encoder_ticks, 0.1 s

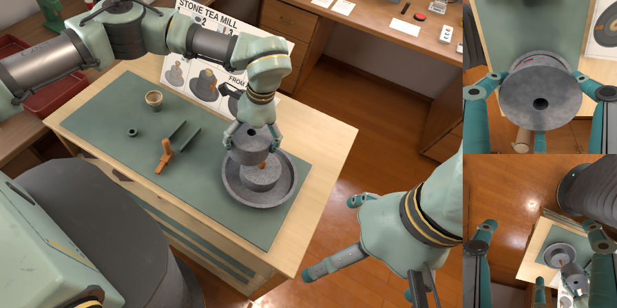R joints 113 70 -84 120 -122 140 91, 361 -355 1126, 0 0 -100, 0 100 0, 142, tips 0 -82 147, 71 41 147, -71 41 147. L joints 91 2 -91 73 -124 109 73, 532 -55 962, -1 0 -100, 79 61 0, 108, tips 0 63 147, 54 -30 147, -53 -30 147. Torso joints 377. Base. Camera 156 -251 1525, 45 30 -84, 63 -77 7
3336,2841,1089,3419,655,3641,3082,142,0,-82,147,71,41,147,-71,41,147,3078,2072,1018,2877,633,3288,2883,108,0,63,147,54,-30,147,-53,-30,147,377,0,0,2048

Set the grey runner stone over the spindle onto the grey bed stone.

3336,2842,1090,3421,656,3641,3084,142,0,-82,147,71,41,147,-71,41,147,3099,2016,1006,2808,657,3280,2765,93,0,29,144,6,-4,133,-5,-4,134,377,0,0,2048
